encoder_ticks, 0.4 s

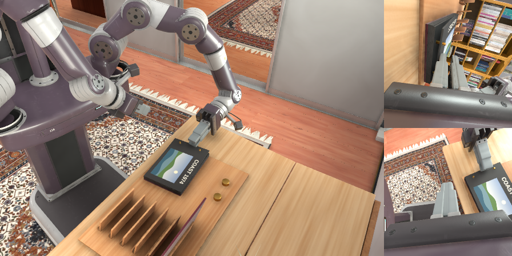R joints -32 11 17 125 91 37 39, 303 124 164, -1 71 -71, 100 2 0, 0. L joints 37 46 46 66 -121 -87 -69, 418 218 52, 14 -96 -24, 7 -23 97, 9. Torso joints 493. Base. Camera 922 -336 741, -52 56 -65, 73 69 1
1683,2176,2247,3468,3086,2474,2491,0,2465,2567,2571,2801,669,1053,1268,9,493,0,0,2048

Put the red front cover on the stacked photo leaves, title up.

1683,2177,2247,3467,3085,2474,2491,0,2454,2565,2572,2795,683,1055,1245,19,493,0,0,2048
